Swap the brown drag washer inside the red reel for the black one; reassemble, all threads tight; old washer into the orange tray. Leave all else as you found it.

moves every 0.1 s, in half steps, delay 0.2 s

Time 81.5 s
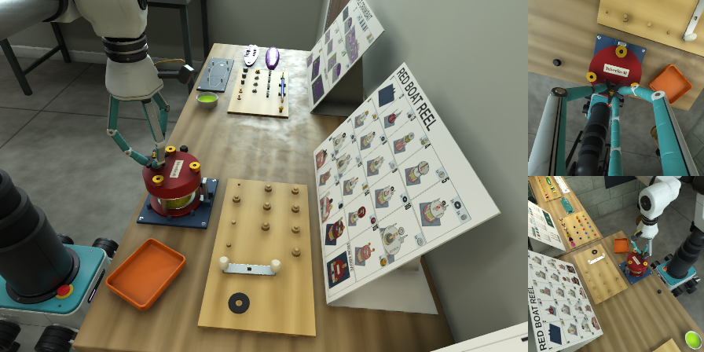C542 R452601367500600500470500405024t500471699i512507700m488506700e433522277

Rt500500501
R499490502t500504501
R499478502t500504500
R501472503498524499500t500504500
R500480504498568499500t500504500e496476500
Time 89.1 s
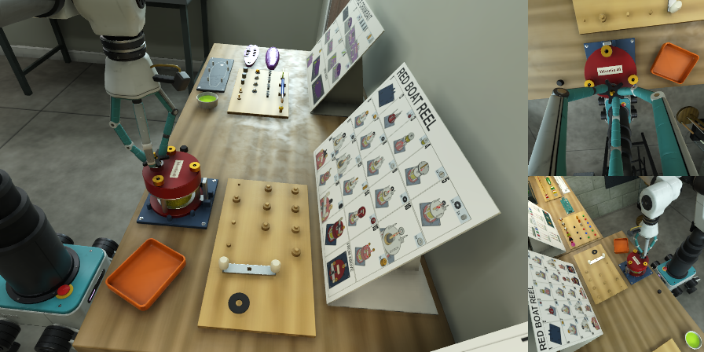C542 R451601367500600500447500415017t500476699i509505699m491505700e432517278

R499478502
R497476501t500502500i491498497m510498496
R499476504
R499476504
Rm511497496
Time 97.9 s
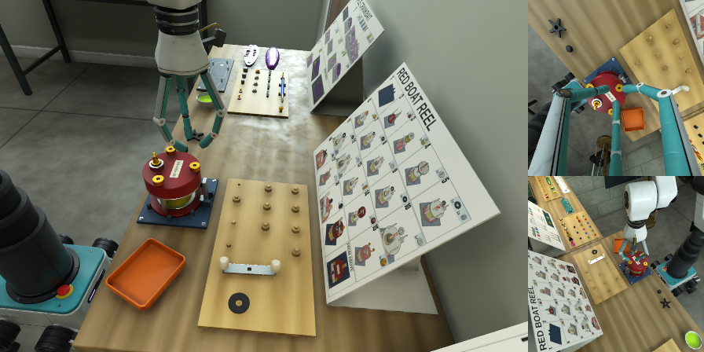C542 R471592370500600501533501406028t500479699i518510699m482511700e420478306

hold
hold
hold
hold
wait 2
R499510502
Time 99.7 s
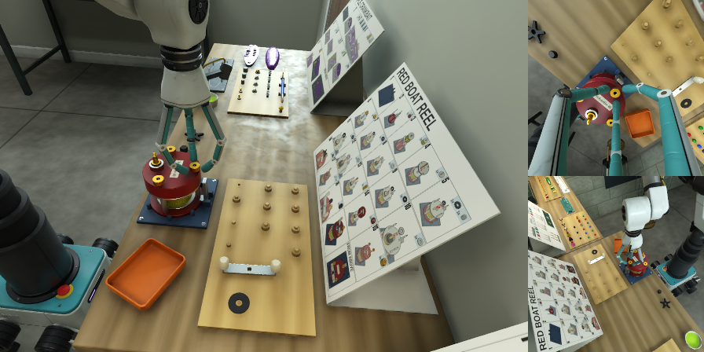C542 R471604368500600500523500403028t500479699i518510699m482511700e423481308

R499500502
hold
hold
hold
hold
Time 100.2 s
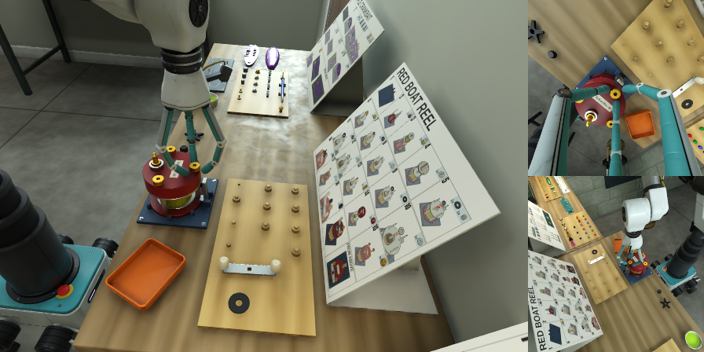C542 R471605368500600500523500403028t500479699i518510699m482511700e424481308

hold
R499496504
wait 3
Rt500503500i498499500m503498500
Rt500505500i496498500m505497500
Rt500505500m505497500
Rt500505500i496498500m505497500
Rt500501500i496498500m505497500
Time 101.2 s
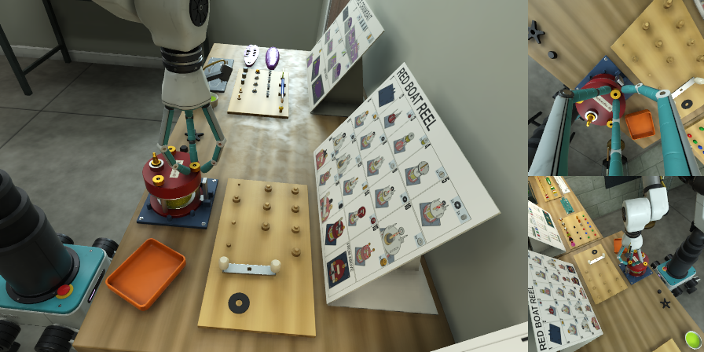C542 R471605368500600500523500403020t500484700i515509699m487508700e424481308

Ri496498500m501499499
Ri496498500
Rt500506498i496497498m507495497
Rt500510497i491495496m513492496
Rt500511497i491494496m514492496
R497498501500492500500t500510497
R497498501500452500500i490494496m511492495e512518481
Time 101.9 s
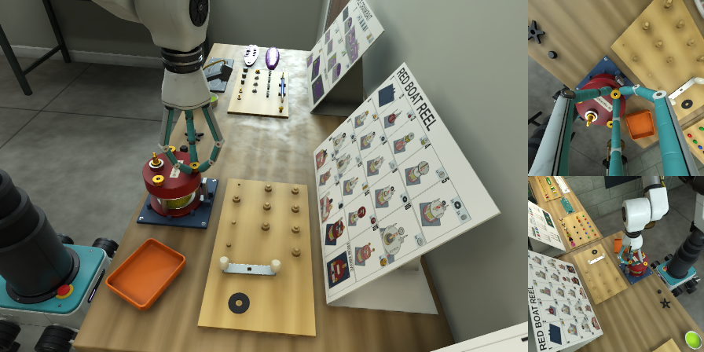C542 R471605368500600500523500403014t500485699i511507699m489507700e424481308

R497498501500404500500
R497498501500366500500e526548450
R497498501500352500500
R497498501500348500500e525554452
R497498501500348500500t500511497i488491495m514491495
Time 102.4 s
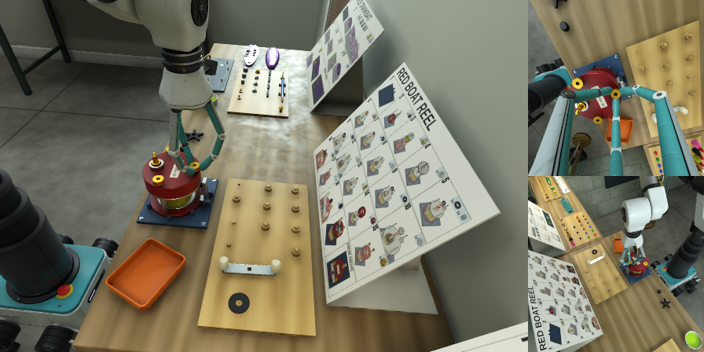C542 R471605368500600500570500428014t500486699i511507699m489507700e426485303

R497498501500346500500t500512496i487490494m515490494e521554461
R497498501500346500500i486489494m516489494
R497498501500346500500m516489493e516546470
R497498501500346500500
R496498500500346500500e515544478
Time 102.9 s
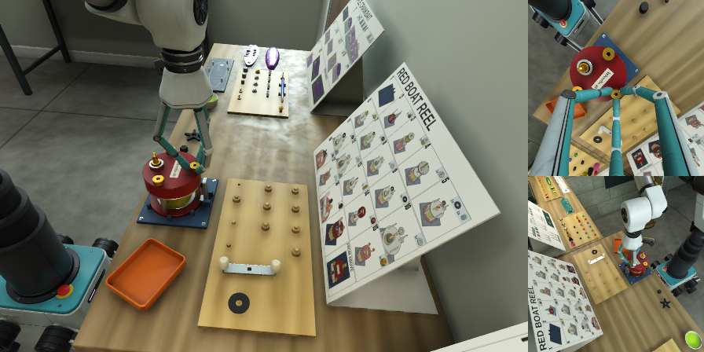C542 R471605368500600500595500530013t500487699i511508699m490507700e430496294

R497498501498346499500
R497498501498348499500e513540483
R496498500498348499500
R496498499500346500500e509534486
R498498499500346500500
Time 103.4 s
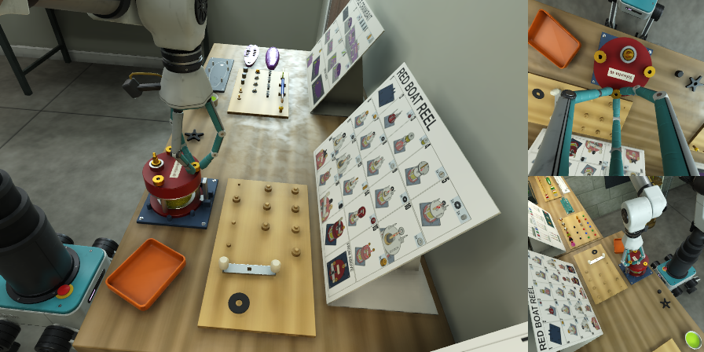C542 R471604369500600500516500599013t500487699i511508699m489507700e433505289

R498498499500346500500
R497498501498346499500i488488494e509534488
R497498501498346499500
R497498501498346499500e507530492
R497500501500346500500e507532494
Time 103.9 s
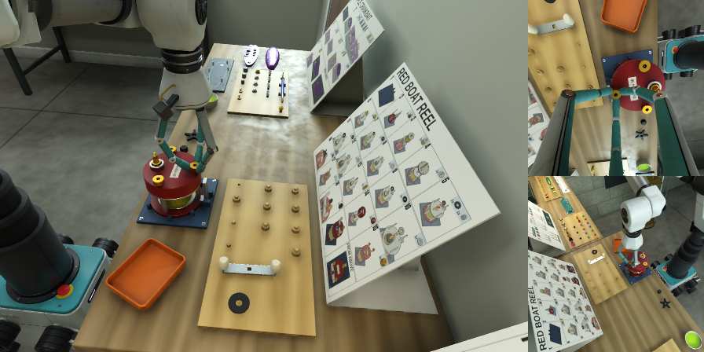C542 R471604369500600500419500558013t500486699i510508699m489507700e435513286

R497498501500346500500
R497498501500346500500e506526496
R499498502500354500500
R499498502500396500500
R499498502500444500500
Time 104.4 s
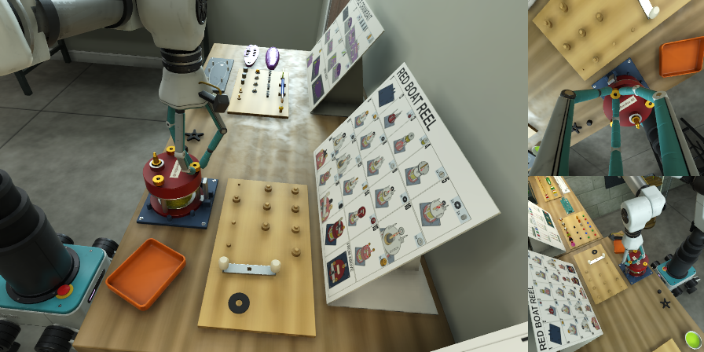C542 R471604368500600500412500453013t500486699i511507699m489506700e436518284

Rt500511497i490490495m514492495
Rt500509497i493491496m512493495
Rm512493496
hold
R499498502500502500500t500505499i496496498m506496498
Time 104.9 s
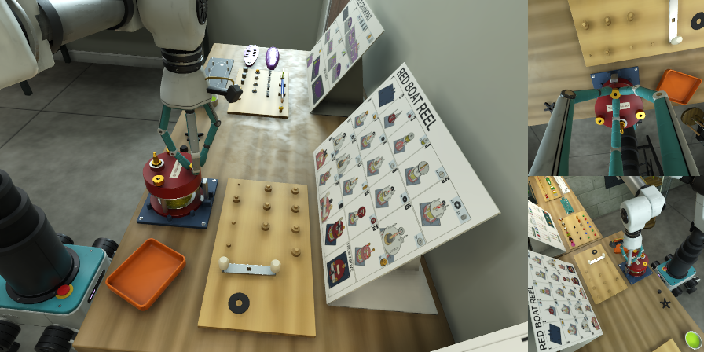C542 R471604368500600500433500426014t500486699i511506699m489507700e437521284

R499498502500508500500t500500501i499500500m500499500
R499496502498536499500t500499500i501500500m499500500e499490504
R497494501498580499500t500499500i501501500m499501500
R497490503498620499500t500498499i502501499m499501499e495472502
R497486503501642498500t500498499i503502500m498501499e494472504
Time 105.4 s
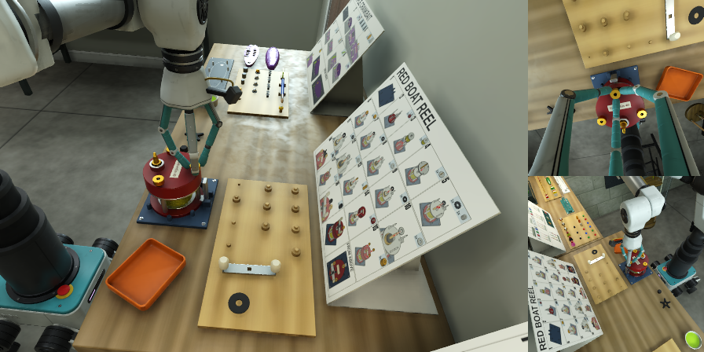C542 R471604368500600500421499439018t500483700i512507699m487508700e437519284

R499488504501650498500t500497499e492468505
R497492503500652500500t500499500m496501500e492470505
R497494503500652500500i502501500e491468507
R499496502500652500500
R499496502500652500500e492470510
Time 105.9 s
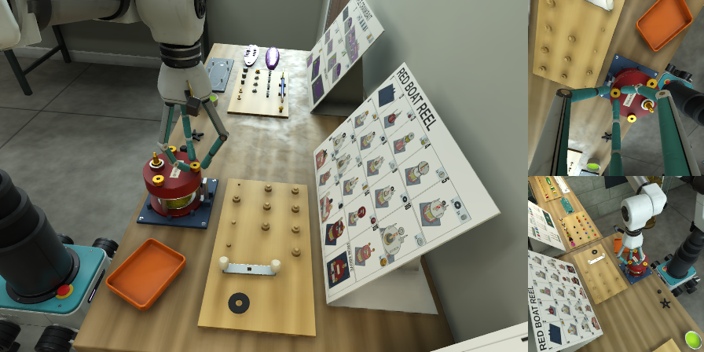C542 R471603368500600500408500538025t500481699i516509699m483509699e435513286

R499496502500652500500
R497498501500652500500e491468512
R497500501500652500500
R499500502500652500500i500500501e490466515
R499498502500652500500e488462519
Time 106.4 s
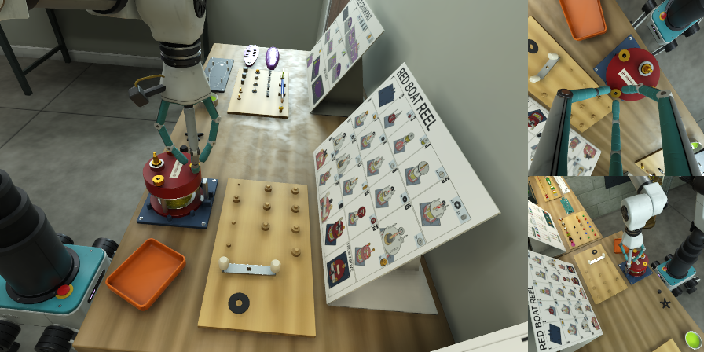C542 R471602368500600500481500598026t500481699i517510699m483510699e434507288

R497496503500654500500
R497496501500652500500e485458522
R497496501500652500500
R499498502500652500500e484456526
R499498504500652500500
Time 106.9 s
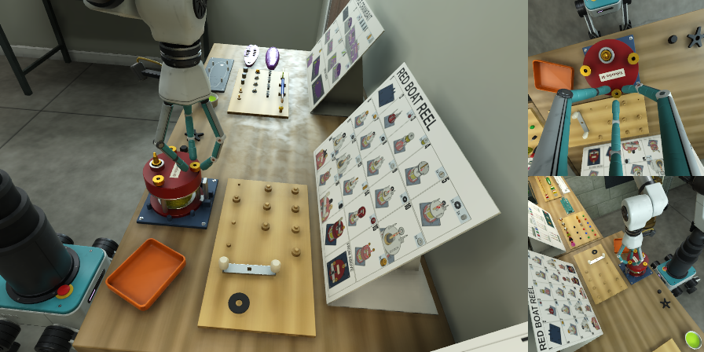C542 R471602368500600500579500561026t500481699i517510700m483510699e431499292

R499498502500652500500e482454536
R499500502500652500500
R499504502500652500500e478452545
R497506501500652500500
R497508501498652499500
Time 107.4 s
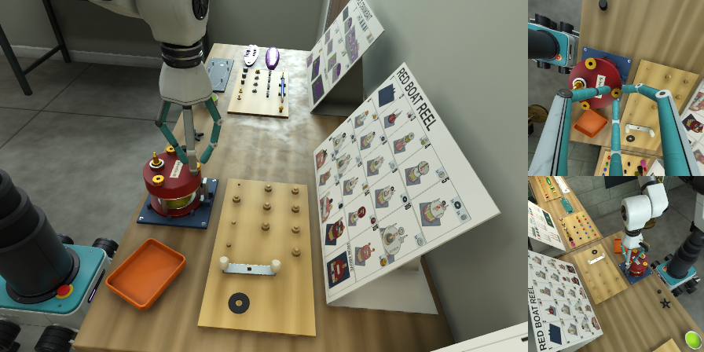C542 R471603368500600500591500458026t500481699i517510700m483510699e427489299

R497506501498626499500e481462550
R499504502498580499500
R499500502
hold
hold
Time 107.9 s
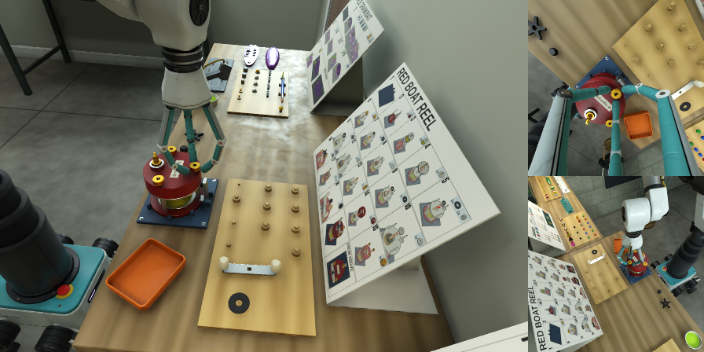C542 R471604369500600500524500403026t500481699i517510700m483510699e423480310

hold
Rt500502501i497498500m503499500
Rt500504501i495497500m504498500
Rt500505500i495497500m504498500
Rt500506500i495497500m504498500
Rt500501499i499499499m504498500
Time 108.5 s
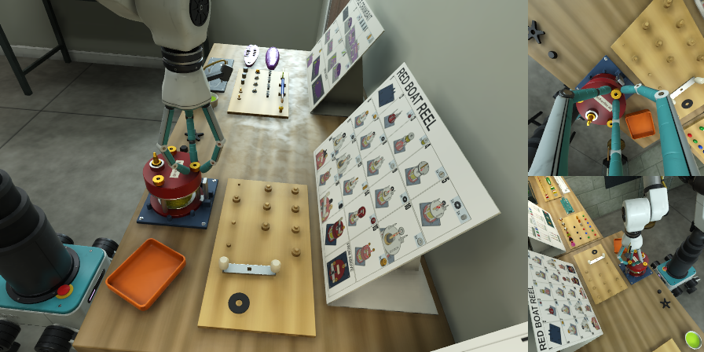C542 R471604368500600500523500403019t500484700i514508700m486508699e423480310

Rm504497500
Rt500506498i493496497m504497498
Rt500511497i488493496m508495496
R497498503501492498500t500509498i490494497m506497497
R497498501500450500500m507496497
R497498501500404500500t500507498i492493497e521536457
R497498501500368500500
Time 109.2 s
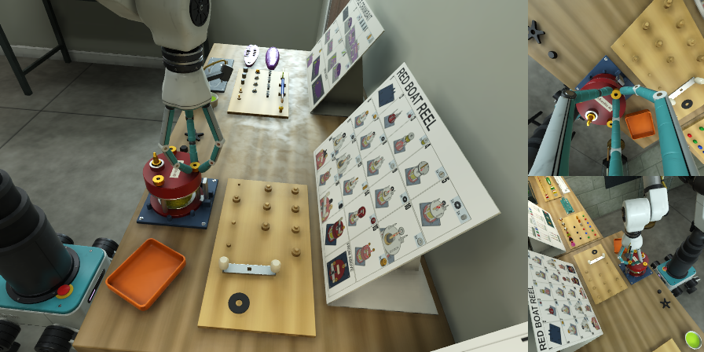C542 R471605368500600500524500403015t500486699i512508700m488507699e423480310

R497498501500352500500e527554442
R497498501500348500500t500508497i490492496m508495497
R497498501500346500500t500509498i489491496m509494497e524554454
R497498501500346500500t500509497i488490495m510494496
R497498501500346500500e518548464
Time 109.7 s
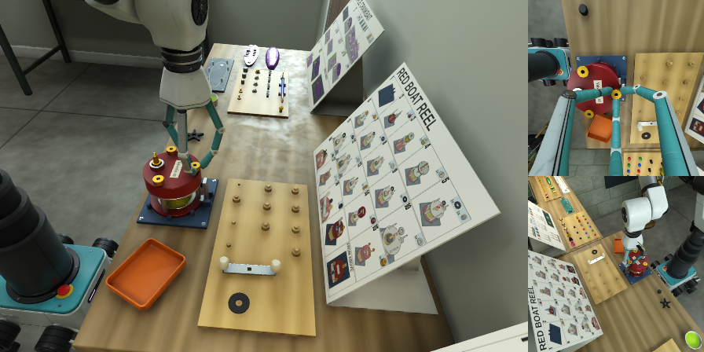C542 R471604368500600500594500465015t500487699i512508700m489507699e428491298

R497498501500346500500
R497498501500348500500e517548472
R497498501500348500500
R497498501500346500500e514542480
R497498501500346500500
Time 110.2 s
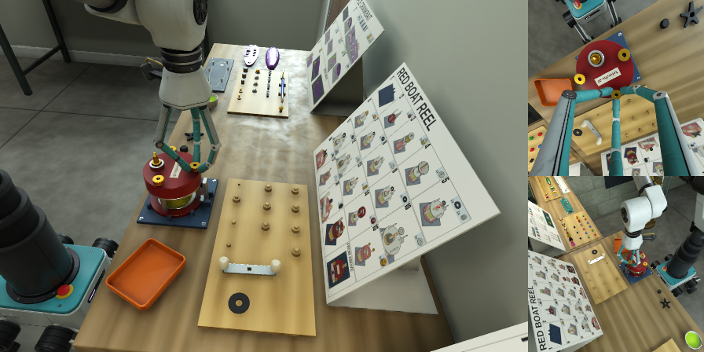C542 R471604368500600500573500568014t500487699i512508700m488507699e432501291

R499498504498346499500e512538485
R499498504498346499500
R499498504498346499500i489493496m512495496e509534486
R497498501500346500500
R497498503500346500500e508534486
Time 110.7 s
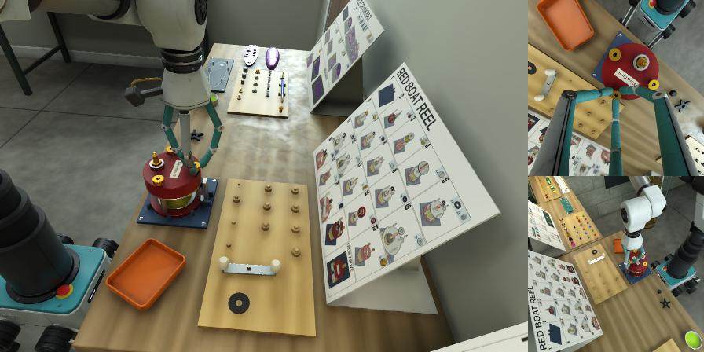C542 R471604368500600500472500596014t500487699i512506700m487507699e434509288

R497498503500346500500
R497498503500346500500e508532490
R497498503500346500500
R497498501500346500500e504526489
R497498501500346500500i490494496m514496495
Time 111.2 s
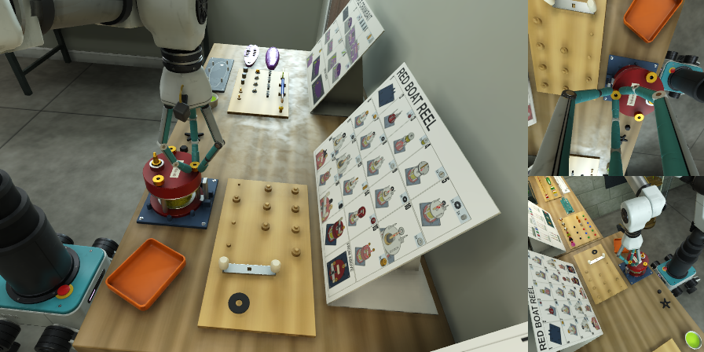C542 R471604368500600500402500517014t500487699i511506699m487506699e436515285

R497498501500356500500e505526493
R497498503500396500500
hold
hold
R496498500500494500500i488495496m512495496
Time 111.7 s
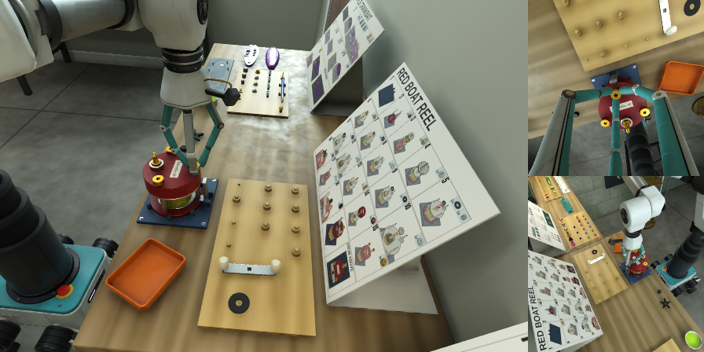C542 R472604369500600500430500429014t500487699i512506700m488507699e437520284

hold
hold
hold
R496498500498506499500t500505499i494497498m506497498
R496498500498520499500t500501500i500499500m501500500
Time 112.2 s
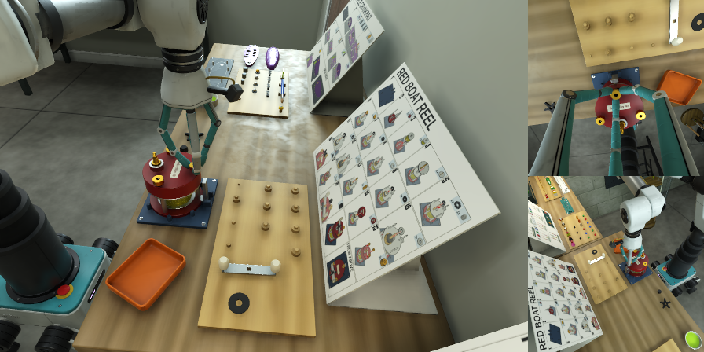C542 R471604368500600500434500425014t500487699i512506700m488507699e437520284

R497494501500560500500t500499500i501501500m499501500e497486503
R497490501500602500500t500499500i501501500m499501500
R499486502500634500500t500499500i501502500m498501500e492470505
R499486502500648500500t500498500i502502500m498501500e493472506
R499490502500652500500t500497499i503502500m497502500e492470505
